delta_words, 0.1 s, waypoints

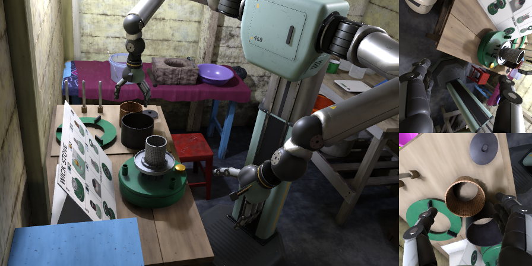R -188 705 1372, -1 100 0, 99 1 -11, 112, tips 0 -66 145, 23 63 147, 0 64 147, -23 64 147. L 173 622 720, -36 84 42, -54 -55 64, 126, tips 0 76 145, 23 -74 146, 0 -74 147, -23 -74 146. Base. Camera 846, 7 52 85, 99 -14 0

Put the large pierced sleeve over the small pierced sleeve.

R down 18 away 2 tipaway 0 open 1t500500500i500500500m500500500r500500500 L right 0 tipaway 0t500500500i500500500m500501500r500499500 B500500500
